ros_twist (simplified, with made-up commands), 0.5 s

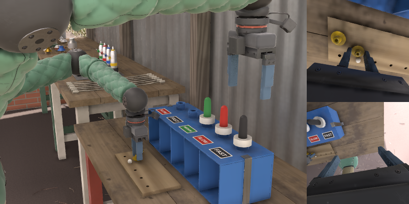R 721 -439 399, 0 0 -100, 0 -100 0, 110. L 627 70 36, 0 0 -100, 0 -100 0, 35. Base. Camera 237 -1101 611, 35 89 -29, 93 -37 -2

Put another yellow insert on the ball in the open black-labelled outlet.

right_twist: {linear: {x: 0.000, y: 0.000, z: 0.000}, angular: {x: 0.00, y: 0.00, z: 0.00}}
right_gripper: {position: 0.110}
left_twist: {linear: {x: 0.001, y: 0.000, z: -0.001}, angular: {x: 0.00, y: 0.00, z: 0.00}}
left_gripper: {position: 0.000}
cmd_vel: {linear: {x: 0.000, y: 0.000}, angular: {z: 0.000}}
